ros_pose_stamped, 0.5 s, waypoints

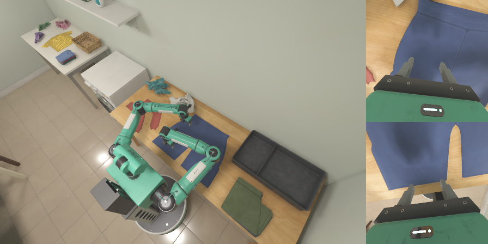R 392 78 124, 0 0 -100, 0 -100 0, 70. L 641 105 126, 10 -1 -100, 0 -100 1, 70. Base. Camera 84 -484 1415, 35 40 -84, 66 -75 -8
right_pose: {position: {x: 0.3921, y: 0.0780, z: 0.1242}, orientation: {x: 1.000, y: -0.001, z: 0.001, w: 0.000}}
right_gripper: {position: 0.0699}
left_pose: {position: {x: 0.6412, y: 0.1051, z: 0.1262}, orientation: {x: 0.999, y: -0.001, z: 0.049, w: 0.003}}
left_gripper: {position: 0.0699}
base: {forward: 0.0000, left: 0.0000, turn_left: 0.000}

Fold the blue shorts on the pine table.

right_pose: {position: {x: 0.3764, y: 0.1644, z: 0.0962}, orientation: {x: 1.000, y: 0.000, z: -0.001, w: 0.000}}
right_gripper: {position: 0.0600}
left_pose: {position: {x: 0.7034, y: 0.1151, z: 0.0957}, orientation: {x: 0.999, y: -0.001, z: 0.052, w: 0.003}}
left_gripper: {position: 0.0600}
